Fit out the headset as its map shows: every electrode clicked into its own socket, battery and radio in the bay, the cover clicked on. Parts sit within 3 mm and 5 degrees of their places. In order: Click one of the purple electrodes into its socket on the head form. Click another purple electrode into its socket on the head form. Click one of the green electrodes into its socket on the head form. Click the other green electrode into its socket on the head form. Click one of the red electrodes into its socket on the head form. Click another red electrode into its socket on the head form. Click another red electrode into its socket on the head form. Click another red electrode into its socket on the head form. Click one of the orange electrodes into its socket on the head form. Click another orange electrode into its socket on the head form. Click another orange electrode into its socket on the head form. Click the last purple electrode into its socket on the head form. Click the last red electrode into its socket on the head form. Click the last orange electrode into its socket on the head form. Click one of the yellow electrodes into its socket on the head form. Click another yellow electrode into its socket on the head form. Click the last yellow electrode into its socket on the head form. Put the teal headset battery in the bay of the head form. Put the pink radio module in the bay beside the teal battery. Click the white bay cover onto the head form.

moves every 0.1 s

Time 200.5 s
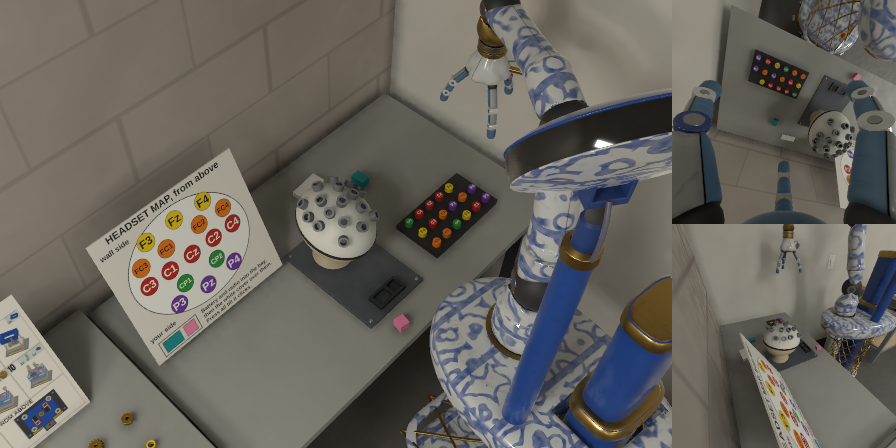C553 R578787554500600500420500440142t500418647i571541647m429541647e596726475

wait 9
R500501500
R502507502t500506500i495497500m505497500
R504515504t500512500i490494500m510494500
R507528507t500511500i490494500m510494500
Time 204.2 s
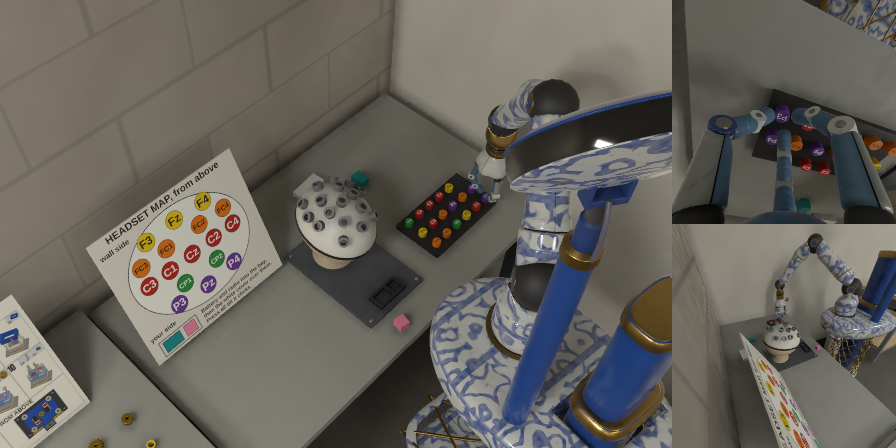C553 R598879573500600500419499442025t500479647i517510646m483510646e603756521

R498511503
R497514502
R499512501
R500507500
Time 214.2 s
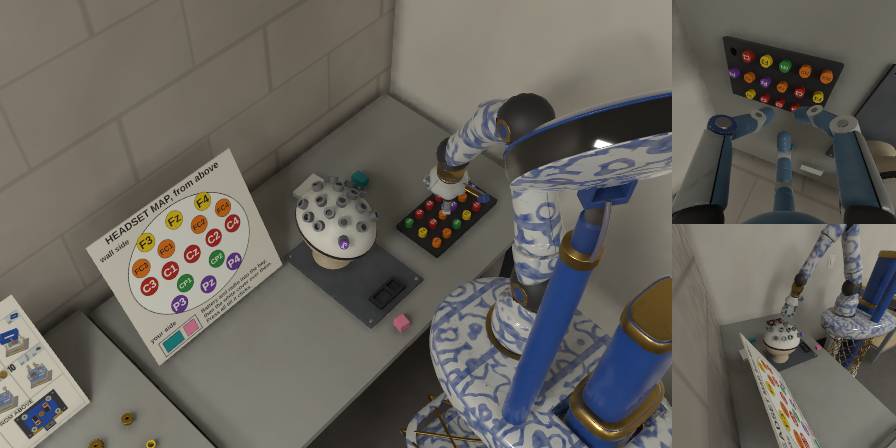C553 R566855549506594533410519461027t500479647i519511646m481511646e580730484

R529523540490505502500
R528523540490505503500
R527524540490505503500
R528524539490505503500
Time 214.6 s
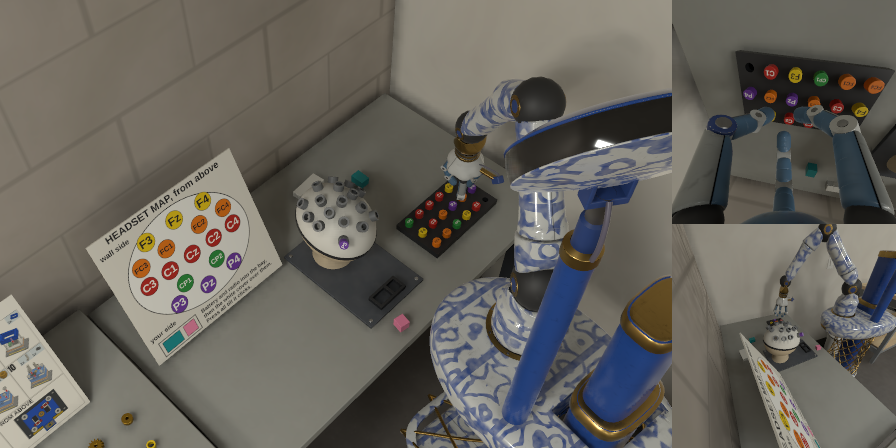C553 R580867568504599515406508467027t500479647i519511646m481511646e591741506

R526525538490505503500
R523523534491505502500
R519521527492504502500
R512517516495503501500
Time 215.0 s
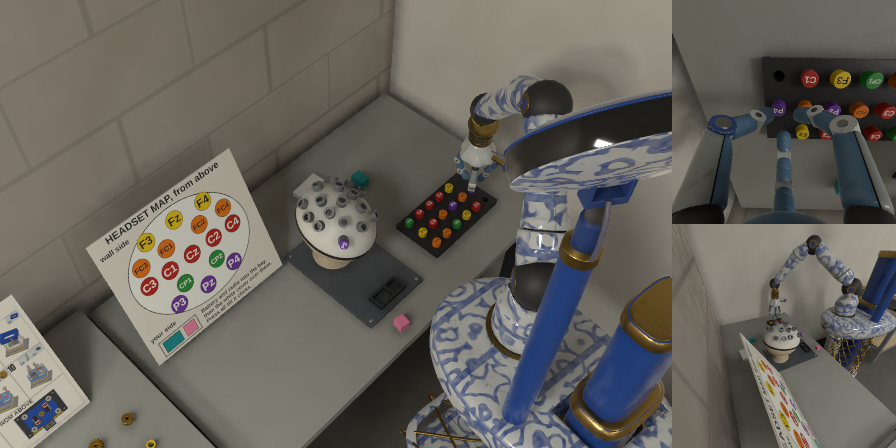C553 R589877581500600500404500472027t500479647i519511646m481511646e601757522

R505512506
R501506501
R500502500
hold
hold
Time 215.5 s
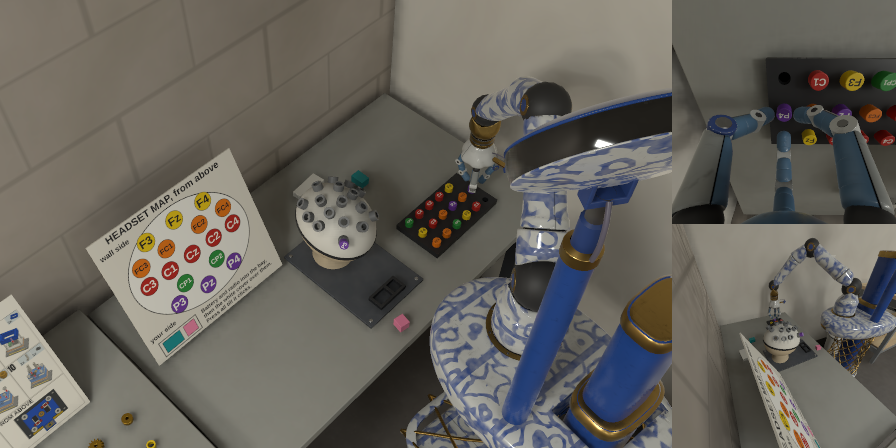C553 R590879582500600500404500473027t500479647i519511646m481511646e602761525

hold
hold
R500505501500500501500
R500511501
R500514501
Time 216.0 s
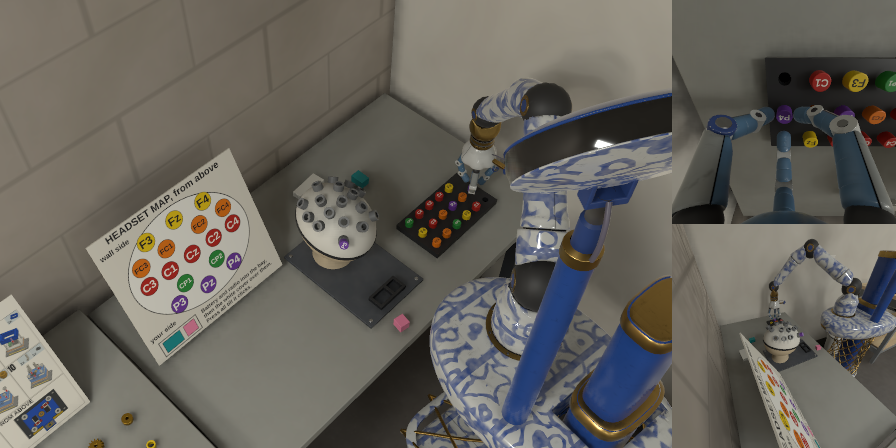C553 R590882582500600500404500473027t500479647i519511646m481511646e602762526

R500512500
R500507500500500500500
hold
hold
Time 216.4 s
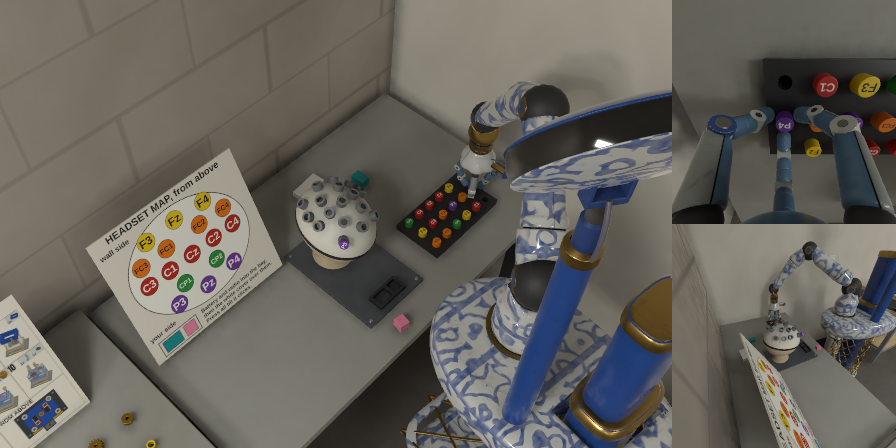C553 R590885582500600500404500473027t500479647i519511646m481511646e602765527

hold
R501500500500501500500t500506500i496498501m504498501
hold
R500500500500502500500t500506500i496498500m504498500
Rt500504500i495497500m505497500
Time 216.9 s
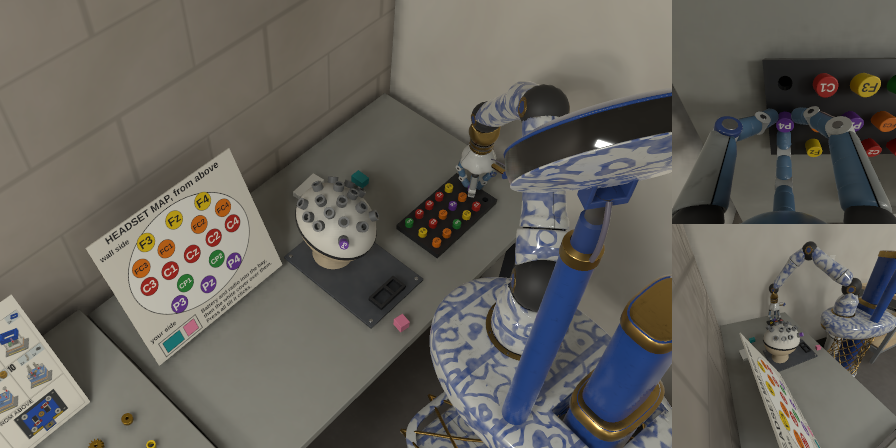C553 R590885582500600500403499475019t500484647i516509647m484509647e602765527

R500499500500501500500t500509495i487493493m513493493
R500498500500502500500t500518490i477487485m523487485
R500492500t500519488i475486482m524486482
R500483500t500517491i478487485m522488486
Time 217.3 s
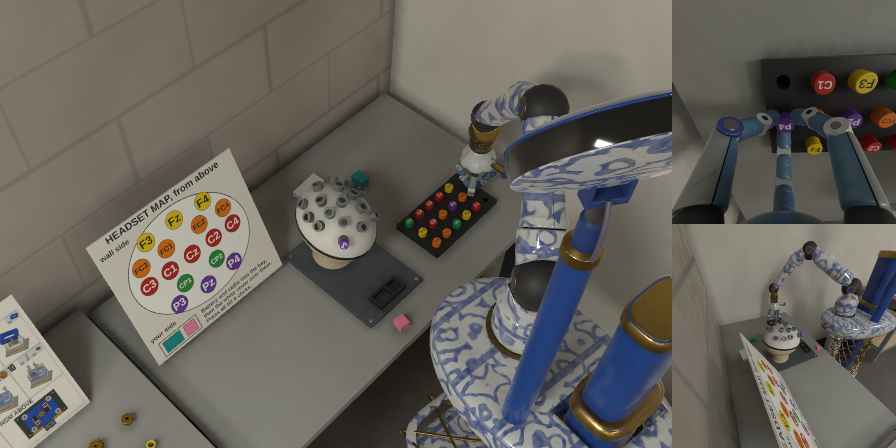C553 R590885582499600500403499477015t500486646i514508647m486508646e602764526

R499471498499502504500t500516491m521488486
R495463495497504508500t500517490i477486484m522487485
R487463487496506512500
R479467479495507515500
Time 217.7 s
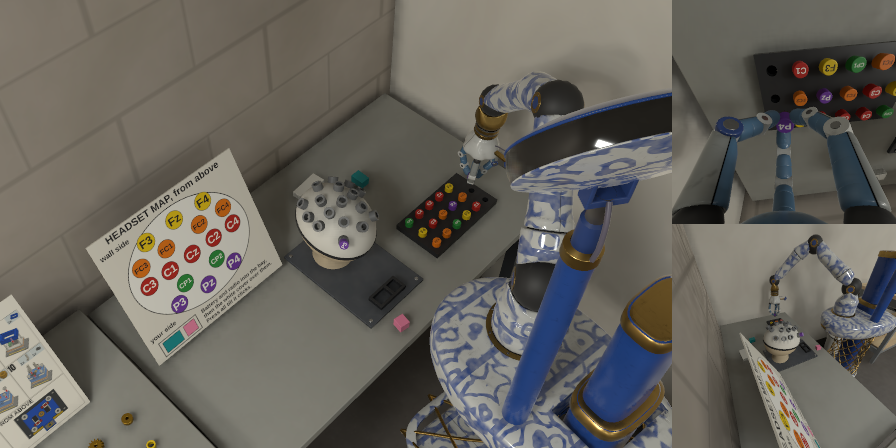C553 R588871581492600498402491481014t500486646i514508647m486507646e607755520

R474473474495508517500t500518490i476486483m523487484
R471479471495508517500t500519489i475486482m524487483e514484482
R469482469495508517500
R468484468495508517500
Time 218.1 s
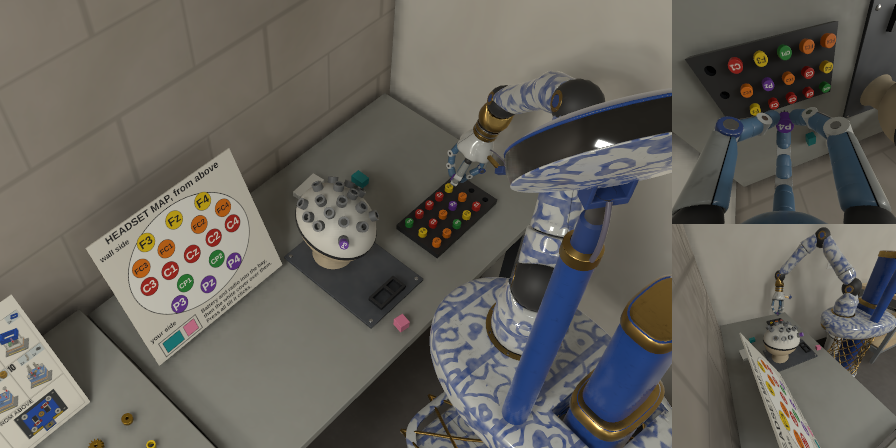C553 R574860567465594495406465496014t500486646i514508646m486507646e613748512

R469486468494508517500
R469487468494508517500
R468487467495508517500
R469486467495508517500
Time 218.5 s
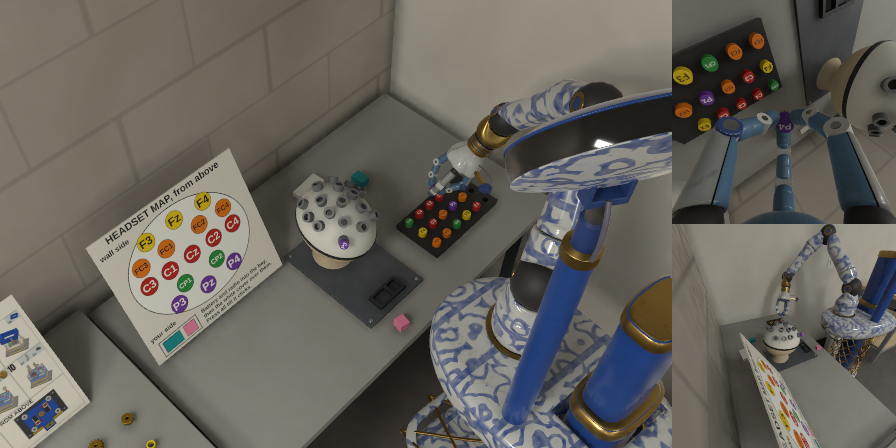C553 R561854555446584494416446508014t500486646i514508646m486507646e620745506

R469486467495508517500
R469486467495508518500
R469486466495508518500
R470486467495508517500
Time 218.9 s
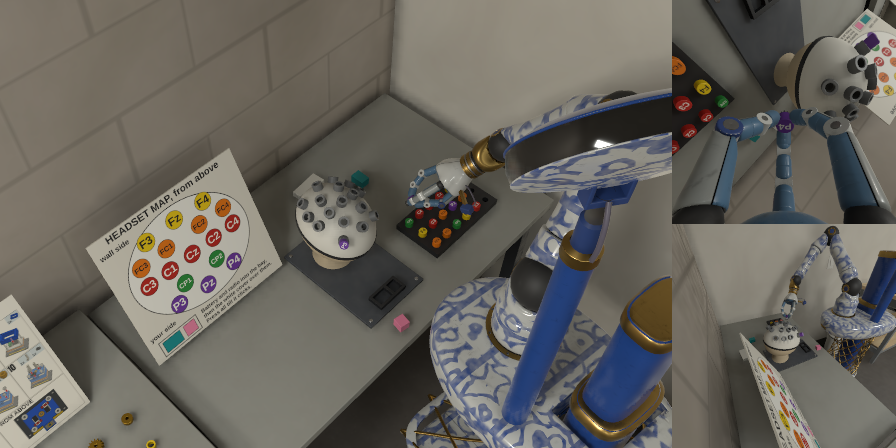C553 R545847539424565498436427523014t500486646i514508646m487507646e631747502

R472487471495507515500
R475490476496506513500
R481496485497504509500
R488501494
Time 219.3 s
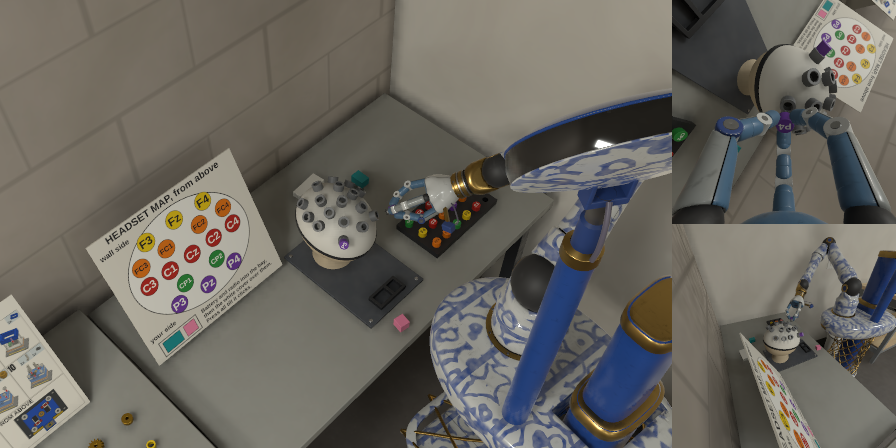C553 R534843529414551502452418532014t500486646i514508646m487507646e646760504

R494502498
R498500499500500501500
hold
Ri475485482m525487483
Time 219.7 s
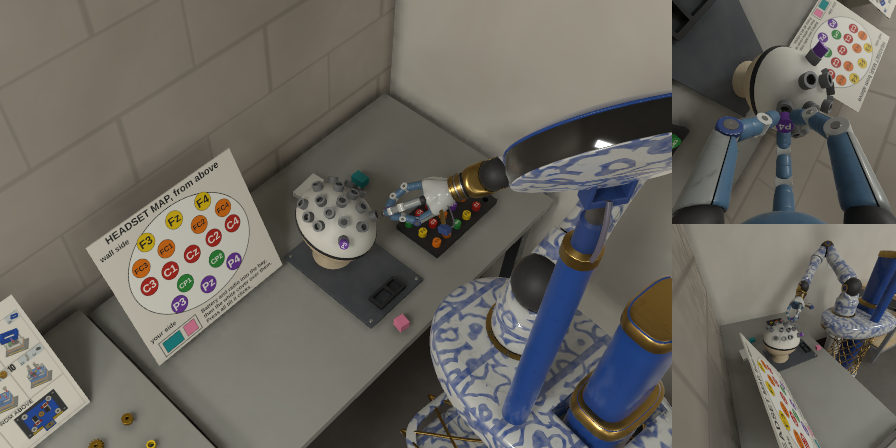C553 R532843529413550502454418533014t500486646i514508646m487507646e647763506

hold
R500500500
hold
hold
R499500501
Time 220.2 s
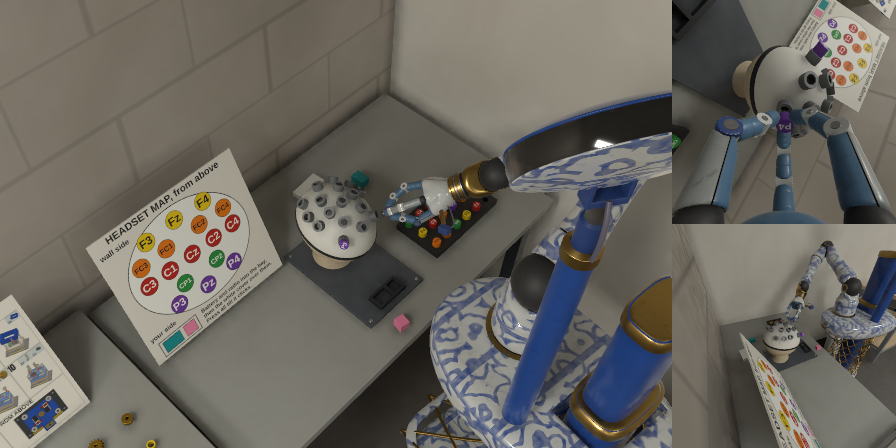C553 R532843529413550502454418533014t500486646i514508646m487507646e647763506

R498501502500500501500
R497502502500501502500
R496502501
R496502500500500500500
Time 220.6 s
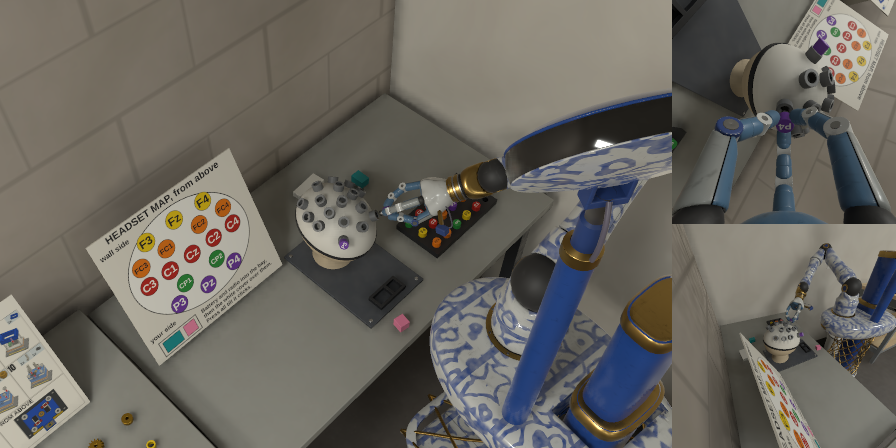C553 R531844530412548503455417533014t500486646i514508646m487507646e649767508

R495502500
R496502500
R496502500
R496502500
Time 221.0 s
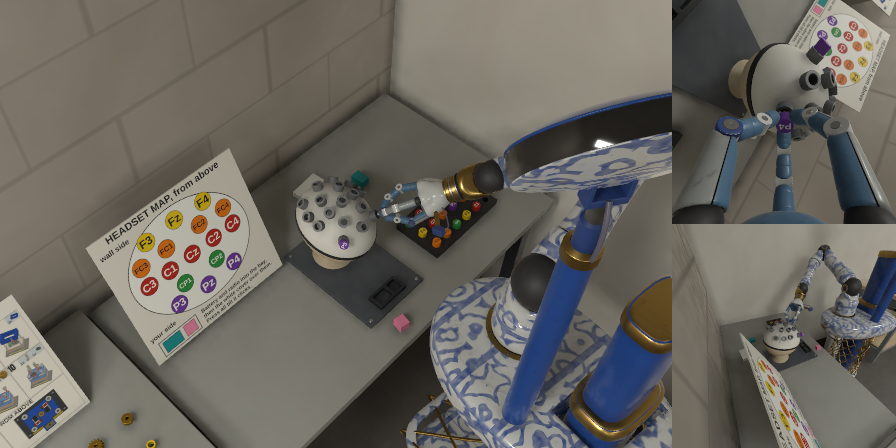C553 R529845530412548502455417533014t500486646i514508646m487507646e648769510

R495502500
R495503500
R496503500
R496502500
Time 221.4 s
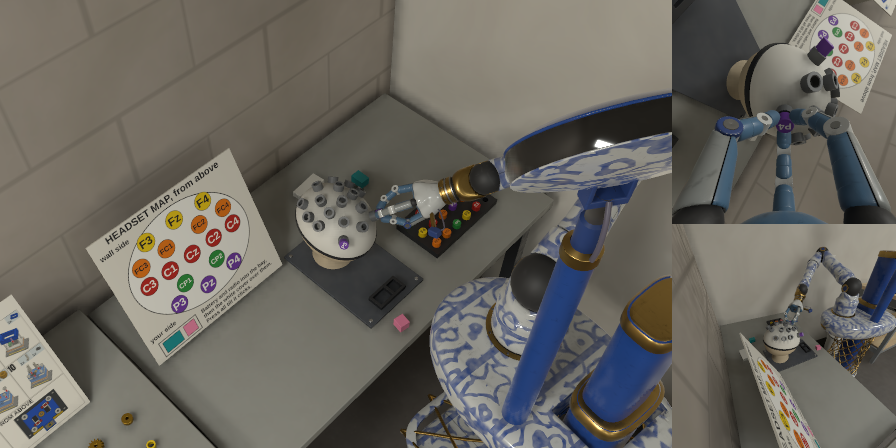C553 R527846530412548502455417533014t500486646i514508646m487508646e648772512

R495502500
R493503500
R492504500t500519489i474485481m525486483
R491505500t500520489i472485480m525485482
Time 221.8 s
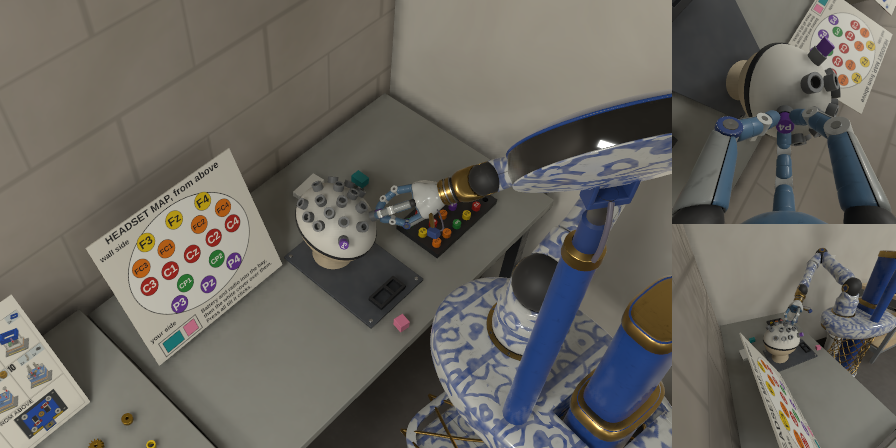C553 R527846530412548503455417533014t500486645i514508646m487508646e648773513

R499500500t500522487i472484479m527484479
Ri471483479m528484479
hold
hold
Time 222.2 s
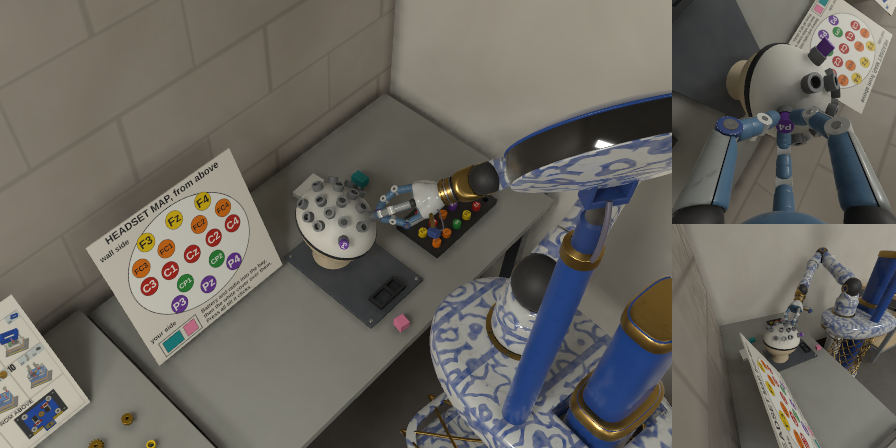C553 R527846530412548502455417533014t500486645i514508646m487507646e648773512

hold
hold
R499499499t500523486i470483478m529484478
R500499499
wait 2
Rt500512494i484491491m516491491
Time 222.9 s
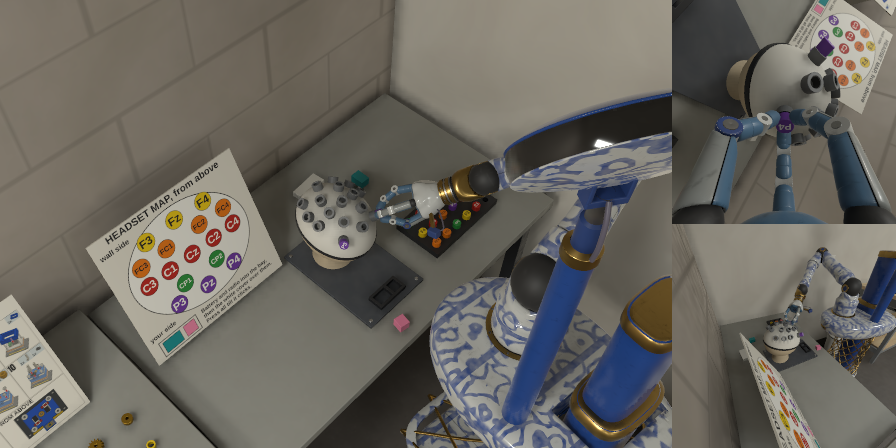C553 R527846530412548502455417533014t500486645i514508646m487507646e648772512

R500499499499500500500t500500501i499500500m501500500
R500499499498501500500t500499500i501500500m499500500
R501499500t500499499i501501499m499501499
R506496500t500499499i501501499m499501499
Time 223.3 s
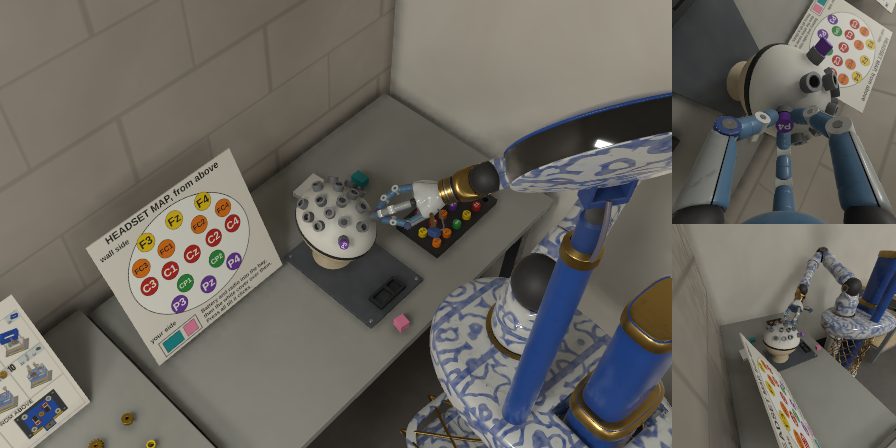C553 R527846530412548502455417535018t500484647i515508647m485508647e648772512

R514492500500501499500t500498499i502501499m499501499
R523492503499502494500t500498499i502501500m498501500
R529495507497504488500t500497500
R530502511496506484500t500497501i501501501m498501501
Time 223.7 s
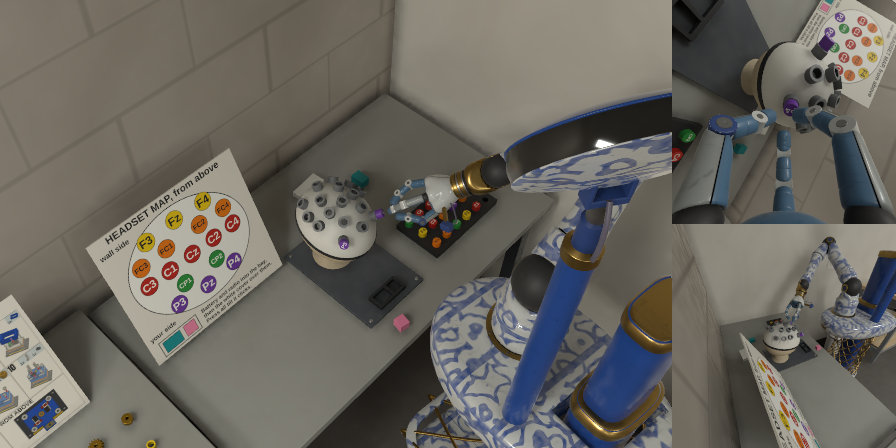C553 R536843531417556504449423538023t500481645i517510646m483510646e642754502

R529509514496506482500i501501501
R528514517496506482500
R527517517496506482500m499501500
R527519517496506481500t500499500
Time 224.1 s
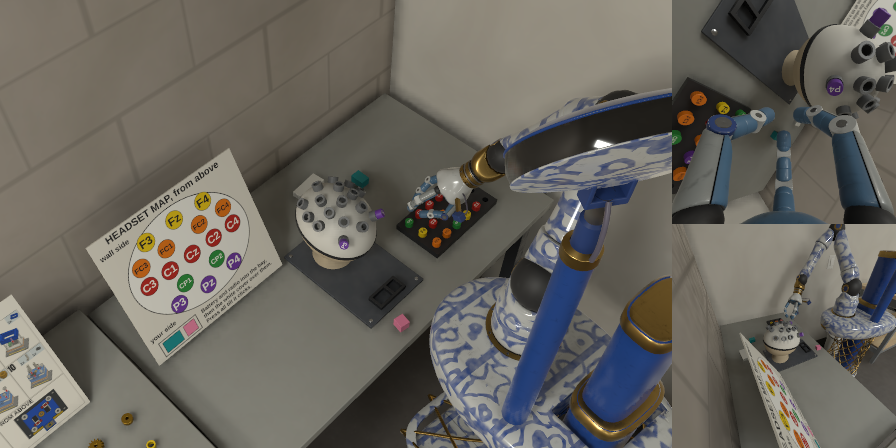C553 R549850537435576506435441548026t500479646i518511647m482510646e623739495

R526520517496507481500
R525521517497507481500
R525521516497506481500
R525522516496506480500
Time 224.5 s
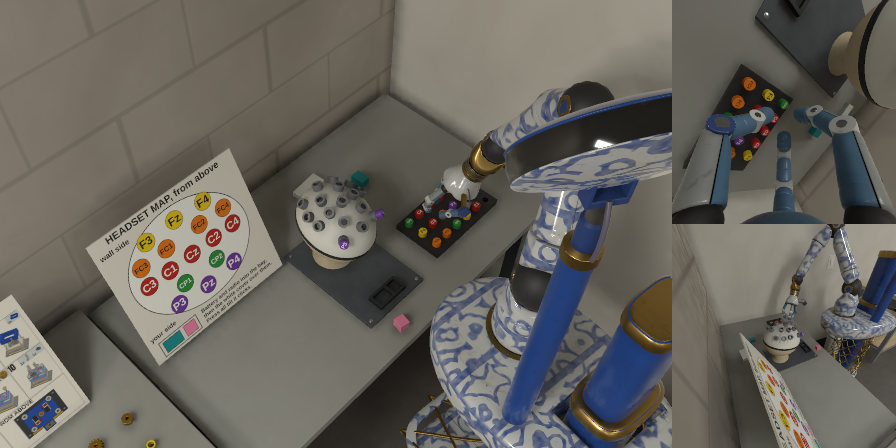C553 R561859544458590506427462557027t500478646i518511647m481511646e608736498

R524523516496507480500
R523524516497507481500
R522525514497506481500
R518524512497505482500
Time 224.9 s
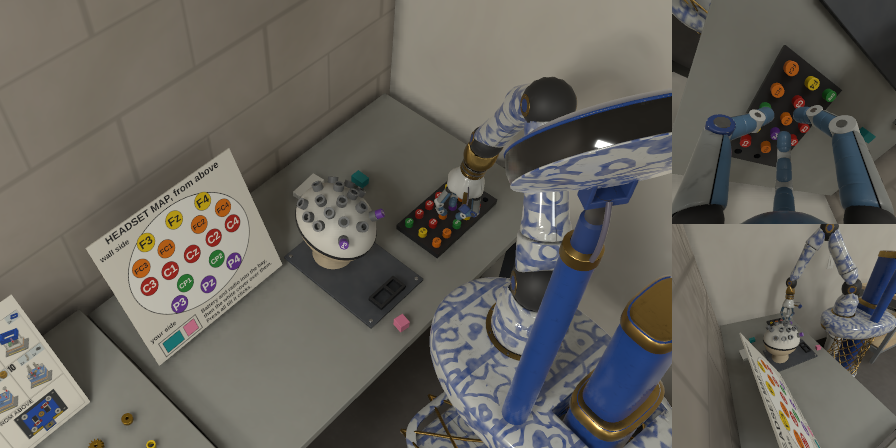C553 R572870550484599502426486566027t500478646i518511647m481511646e593741506

R513522509498505485500
R507518505499503490500
R503513503500501494500
R501507501
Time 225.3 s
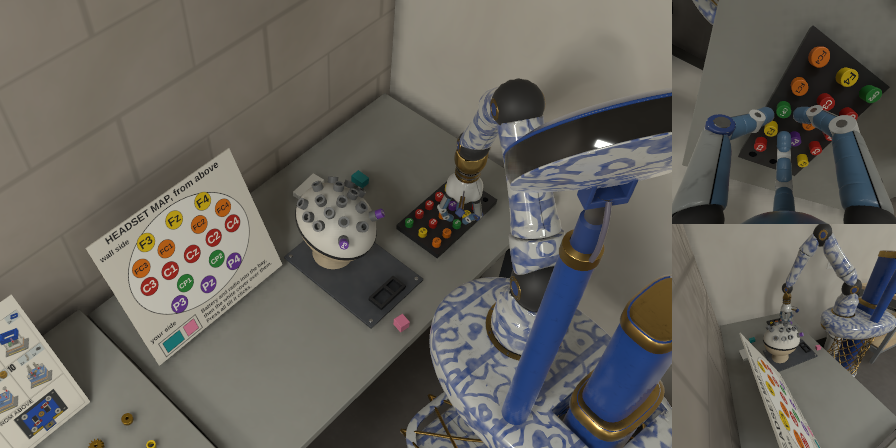C553 R576878553499600500428499570027t500478646i518511647m481511646e583746511

hold
hold
R500500500
hold
hold
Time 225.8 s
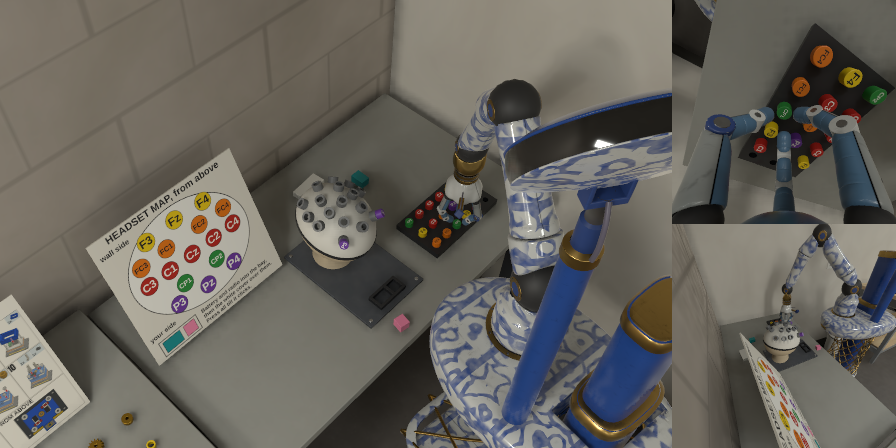C553 R576879553500600500428500570027t500478646i518511647m481511646e582747511

R501507500
R501513500500501499500
R500515500
R500514499
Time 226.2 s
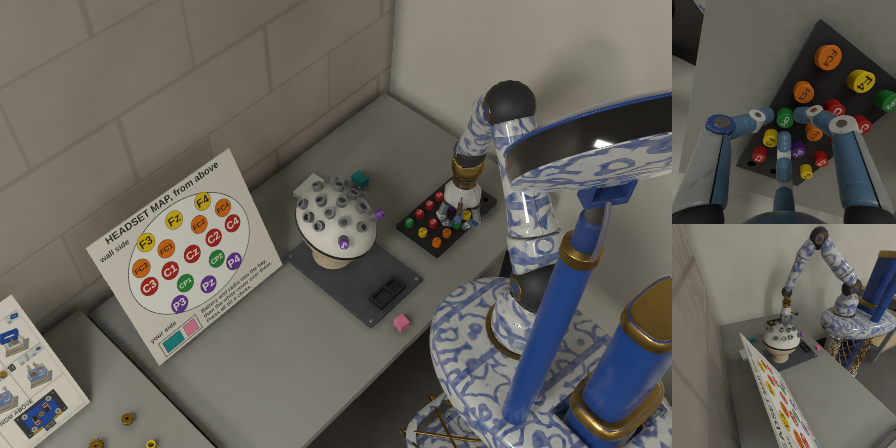C553 R576884553500600500429500570027t500478646i518511647m481511646e581750514

R500508500
R500502500
hold
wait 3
Rt500504500i496498500m504498500
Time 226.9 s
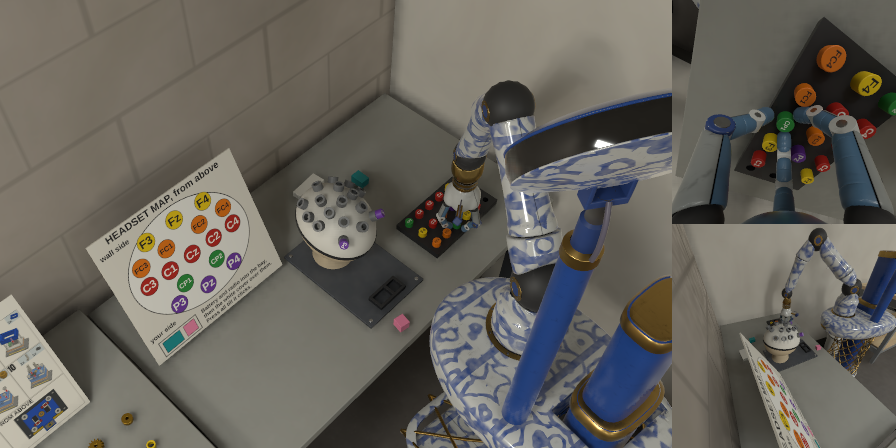C553 R577886553500600500429500570027t500478646i518511647m481511646e581751515

R500500500500501500500
Rt500504500i496497500m504498500
R500500500500502500500t500504500i496497500m504498500
Rt500504500i498499500m504497500
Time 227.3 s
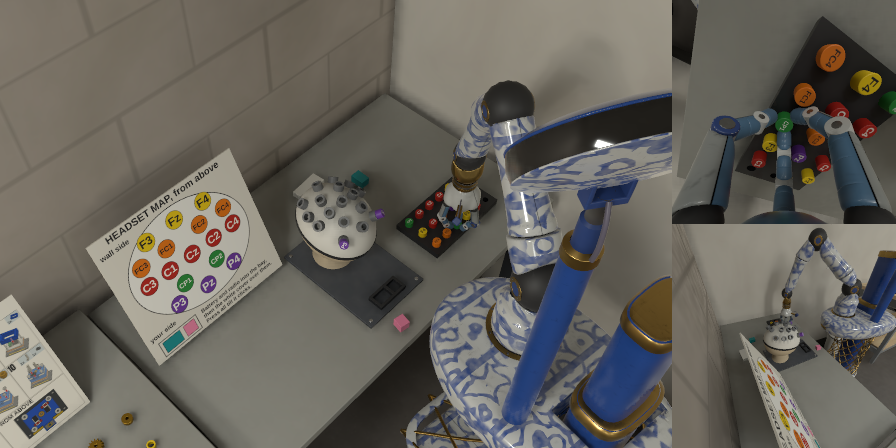C553 R577886553500600500430500572019t500483646i515508647m485509647e580751515

R500499500500501500500t500500499i498499499m501499499
R500493500500501500500t500511494i483491490m516491490
R500484499t500521488i471484479m527484480
R498471497502497499500t500519490i475486483m524486484
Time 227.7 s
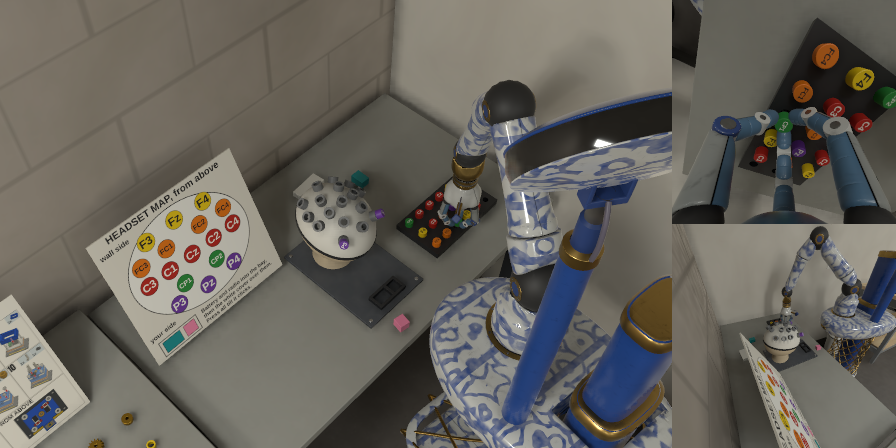C553 R577882552500600500431500573015t500485645i513507646m486508646e581749513

R494462495504493499500t500519490i475486482m525486483
R486459489506489498500t500520488i473485480m527485481
R479460483507487497500t500522486i471484477m529484478
R473464479508486496500t500525485i468482474m532482475
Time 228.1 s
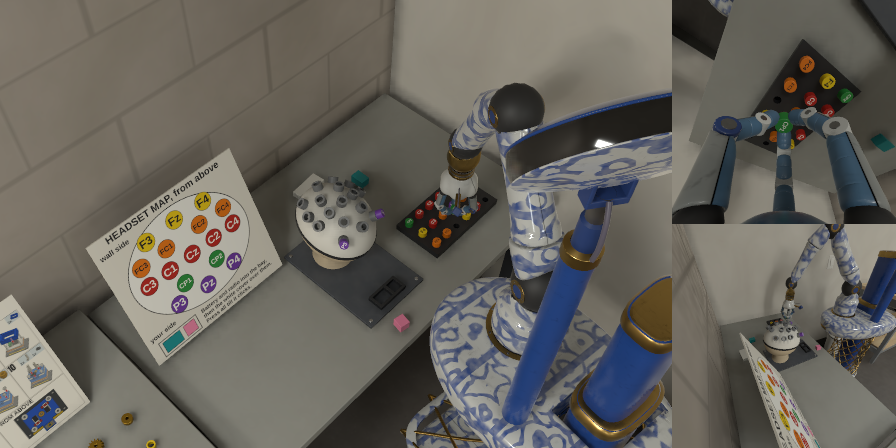C553 R571865548503600509421496561014t500485645i513507646m486508646e579736496

R471466477508485497500t500525484i467482472m533481473
R469468476507485497500t500525484i466481471m533481472
R469471475507486497500
R467473475508486497500
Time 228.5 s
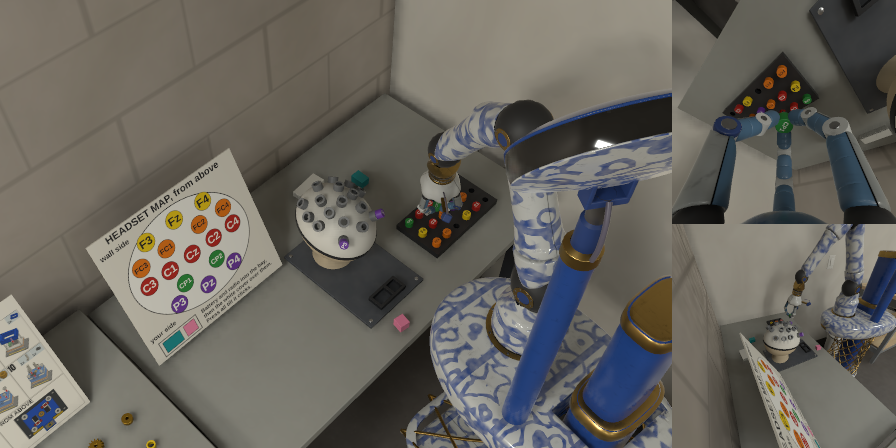C553 R558851538504597523409494541014t500486645i513507646m487508646e579728476

R466474475508485497500
R465476475508485496500
R464478475508486496500
R463480475508486497500
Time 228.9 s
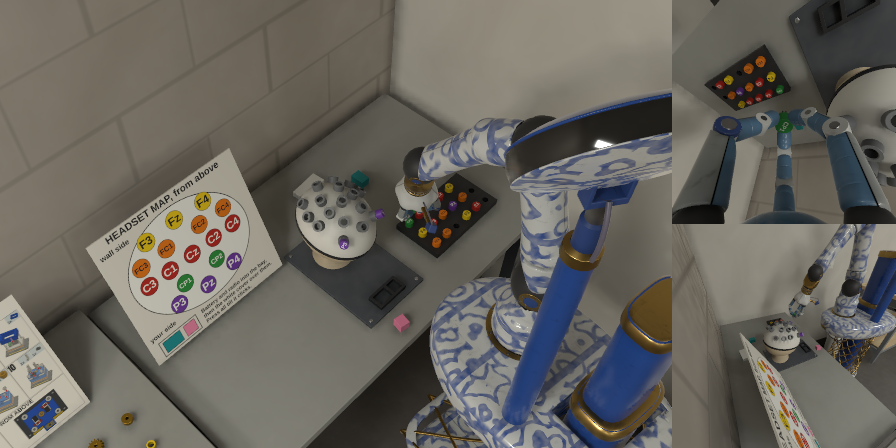C553 R542840528503593536402496520014t500486645i513507646m487508646e583725465

R461481476508485497500
R460483476508485497500t500517489i476487480m523487481
R459485477508486497500t500516490i477488481m521488483
R466490482506489498500t500494505i506505505m494504506
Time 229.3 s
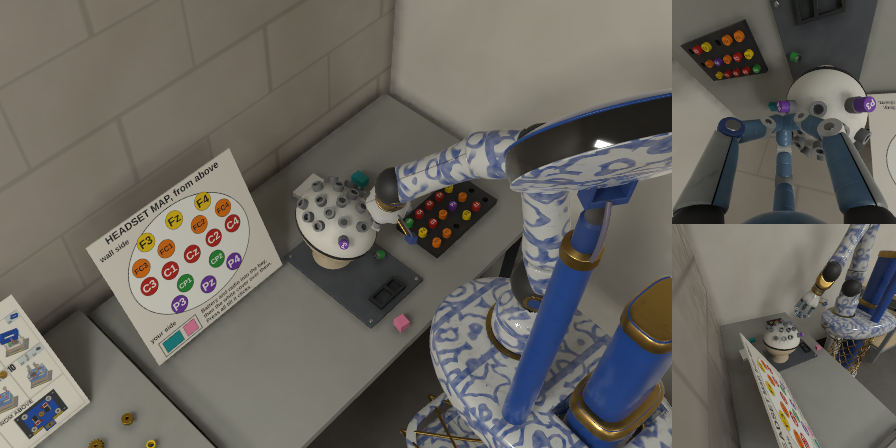C553 R524832517498588548400499497000t500493642i505501642m495503641e582725461

R483496492503494499500t500500501i495499498m503498499
Rt500493504i505505504m494504504
Rt500497502i505504503m495503503
Ri504504503
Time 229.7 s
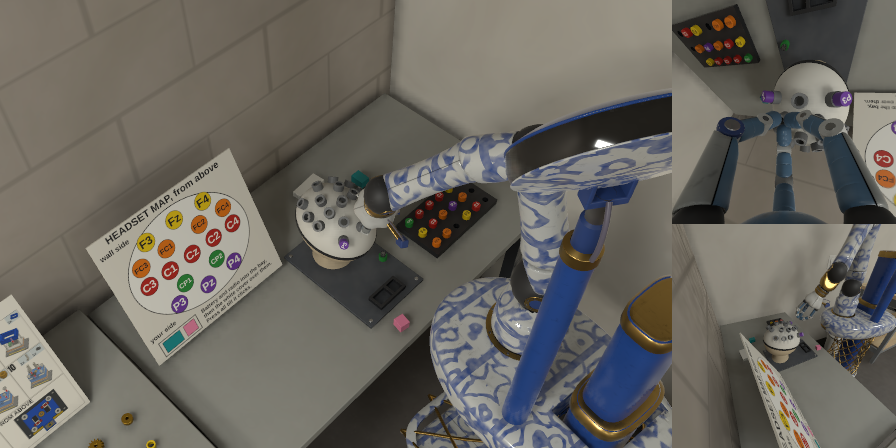C553 R520830516496586550400501492007t500487646i509505645m490506645e581725460

R500500500t500498500i504502501m497502501
R502499500498500501500t500493500i507504500m493504500
R504497499496500502500t500488500i511506500m489506500
R511500501492501503500
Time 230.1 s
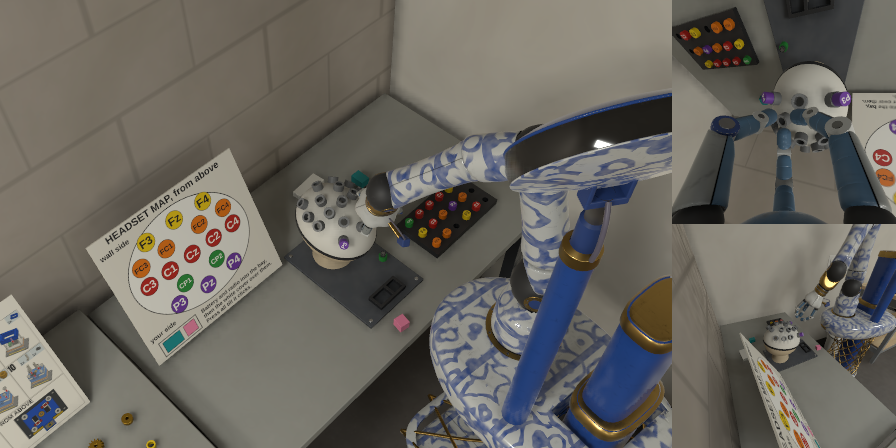C553 R521830515495588548400499492023t500480646i516509646m483510646e582725460

R520506504487502505500t500494500
R525513508485502507500
R526518510484502508500
R523520511483502508500
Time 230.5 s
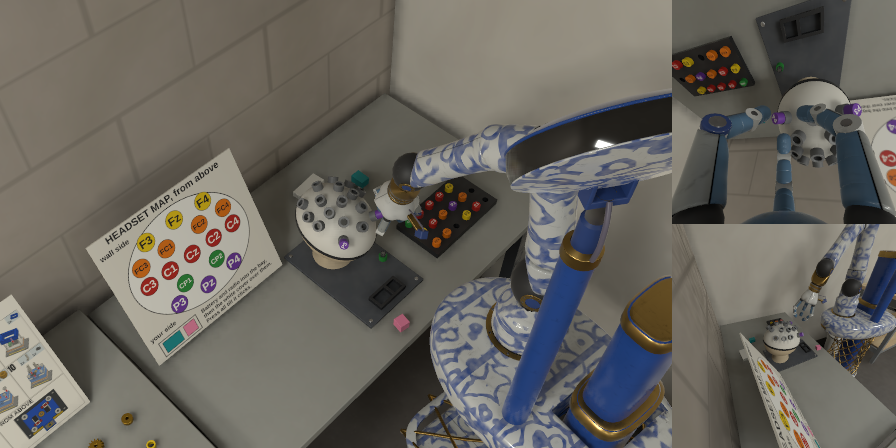C553 R530836517487595528401488496035t500474646i522513646m478513647e587724461

R520521513483502507500
R518523513483502507500
R515524513483502508500
R512524513483502508500
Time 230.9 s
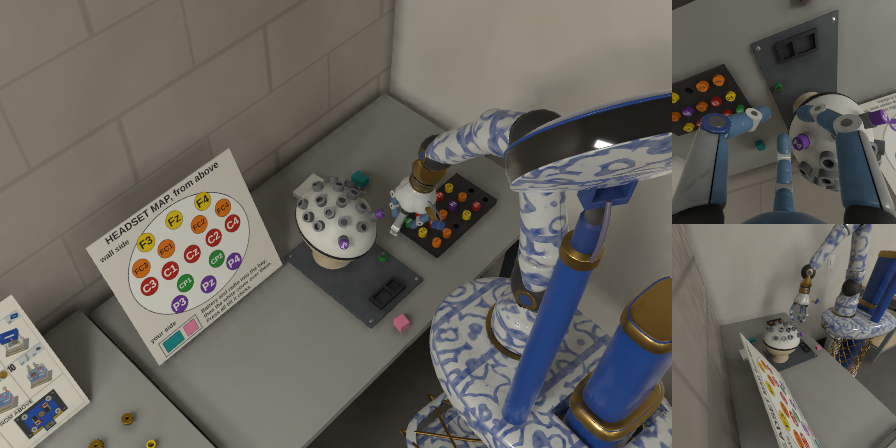C553 R537845521478597507403478503036t500474646i522513646m477513647e582727472

R509524513483502508500
R506524513483501508500
R505525514484501508500
R503526514483502508500
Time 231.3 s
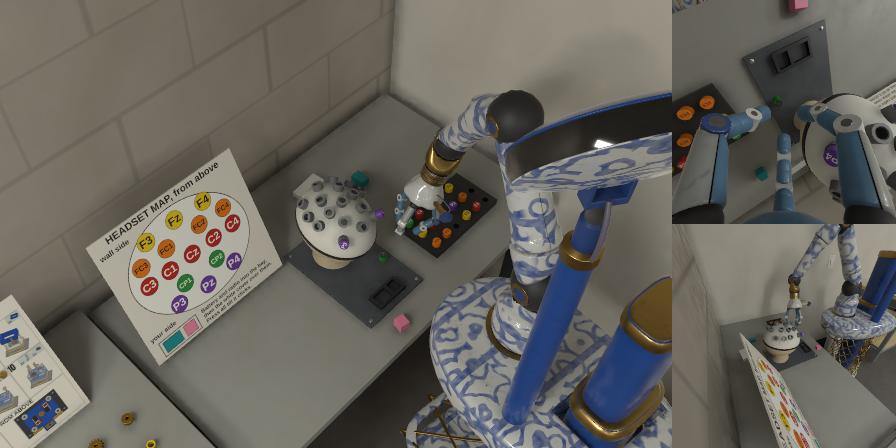C553 R541857527465591480407467514036t500474646i522513646m477513647e577735492

R501526513483502508500e493534549
R499527513483502508500e495538547
R497527513484502508500e498542546
R494528513484503508500
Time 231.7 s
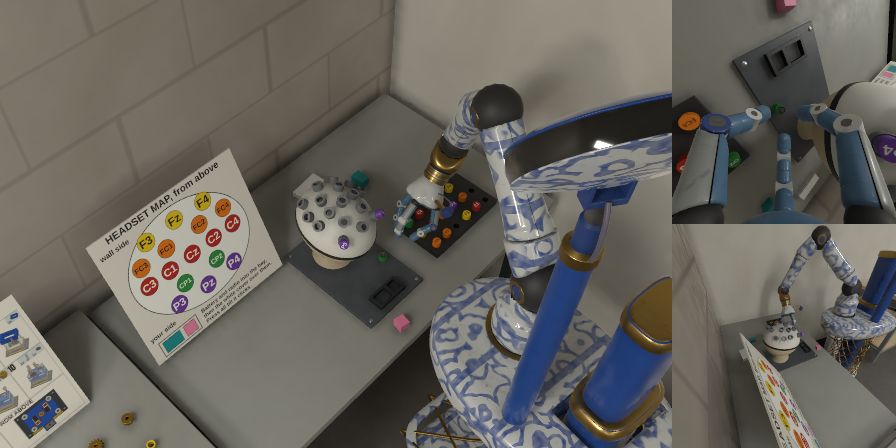C553 R540868533454578458412461526036t500474646i522513646m477513647e574752513

R492529512484503508500
R490527509485502508500
R489523505487502507500
R490517500491502504500
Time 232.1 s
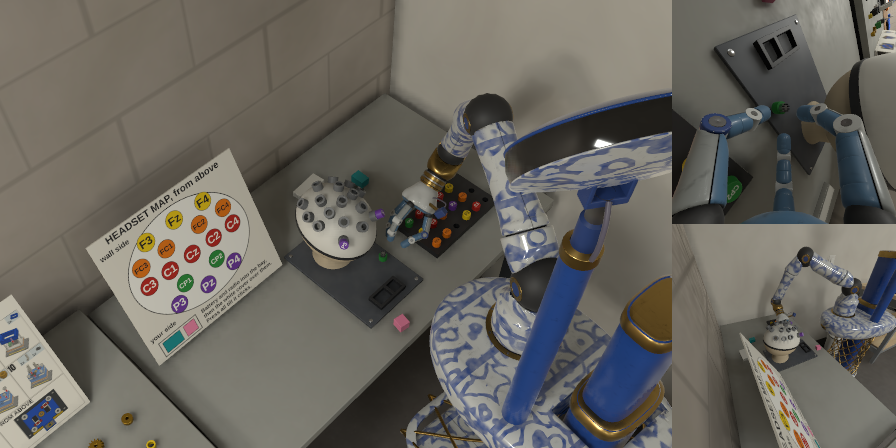C553 R535879536444561444417459538036t500474646i522513646m477513647e576772528

R492511496496501502500
R496505496
R499501498
R500500499500500500500
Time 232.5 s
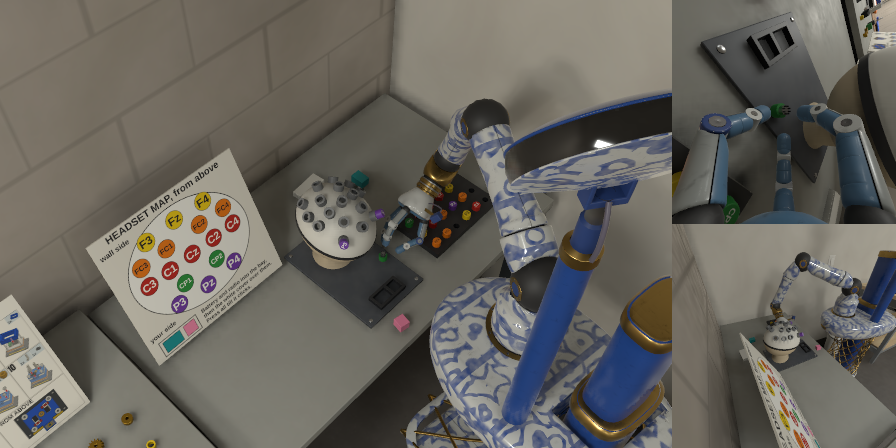C553 R533882535443558442418459540036t500474646i522513646m477513647e575776530

R500500500
hold
hold
hold
R495502494
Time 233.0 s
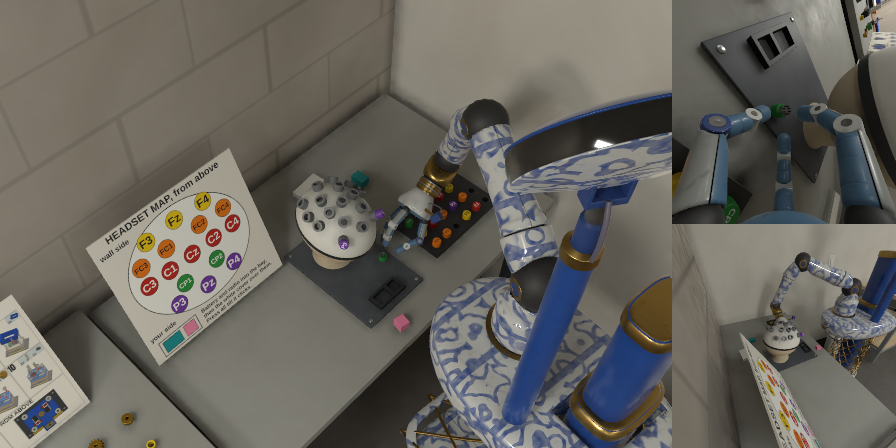C553 R533882535443558442418459540036t500474646i522513646m477513647e575776530

R489506489
R488509488
R490509489
R494506493
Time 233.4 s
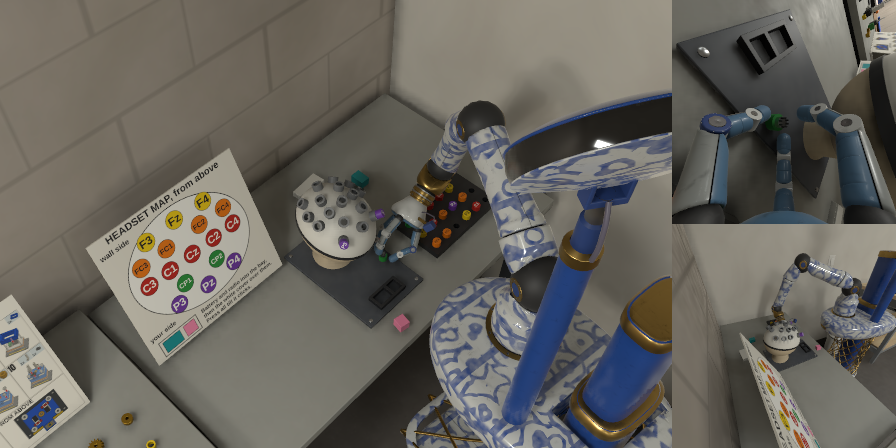C553 R529885530443558441418459540036t500474646i522513646m477513647e573778530

hold
hold
hold
Rt500505500i495497500m505497500
Rt500510500i490495500m510495500
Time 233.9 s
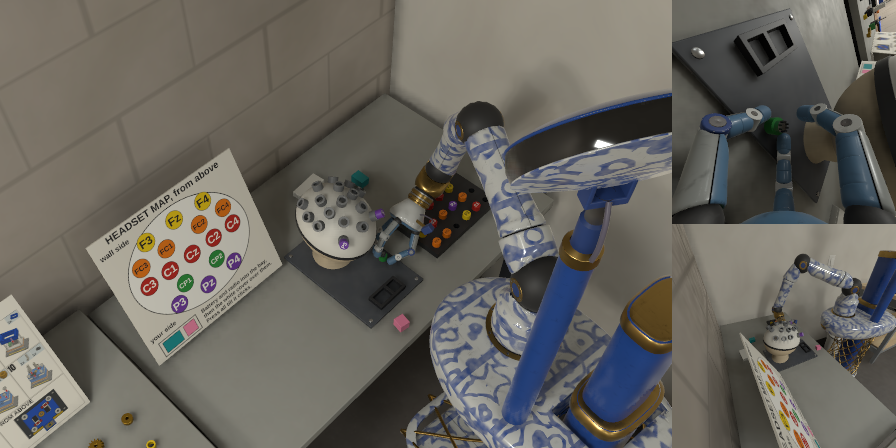C553 R528886530443558442418459540033t500475646i521512647m478512647e573778530

Rt500507500i495497500m505497500
Rt500504499i495497498m506497498
Rt500505497i494496496m508494495
hold
